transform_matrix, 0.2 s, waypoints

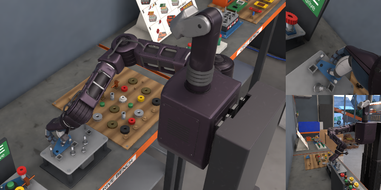R 454 151 978, 0 0 -100, 99 16 0, 20, tips 13 23 104, 20 55 105, 5 56 105, -8 35 52, -18 34 48. Base. Camera -275 717 1990, 42 -61 -67, -81 -59 3
matrix: -0.159 0.987 -0.005 0.454 0.987 0.159 0.000 0.151 0.001 -0.005 -1.000 0.978; gripper: 0.020; thumb: 0.013 0.023 0.104; index: 0.020 0.055 0.105; middle: 0.005 0.056 0.105; ring: -0.008 0.035 0.052; little: -0.018 0.034 0.048
base: 0.000 0.000 0.000

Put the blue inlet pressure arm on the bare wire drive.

matrix: -0.180 0.984 0.011 0.452 0.984 0.180 -0.006 0.150 -0.008 0.010 -1.000 0.990; gripper: 0.027; thumb: 0.012 0.020 0.104; index: 0.020 0.059 0.106; middle: 0.005 0.059 0.105; ring: -0.008 0.035 0.054; little: -0.018 0.033 0.050
base: 0.000 0.000 0.001
